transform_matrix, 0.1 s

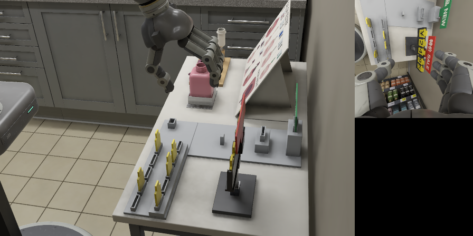R 651 24 342, 36 5 -93, 93 -6 36, 99, tips 0 -62 176, 30 60 178, 0 60 178, -30 60 178. Base. Camera 813 -834 835, -19 80 -57, 98 19 -6
matrix: 0.042 0.931 0.362 0.651 0.997 -0.064 0.048 0.024 0.068 0.359 -0.931 0.342; gripper: 0.099; thumb: 0.000 -0.062 0.176; index: 0.030 0.060 0.178; middle: 0.000 0.060 0.178; ring: -0.030 0.060 0.178
base: 0.000 0.000 0.000

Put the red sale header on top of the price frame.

done
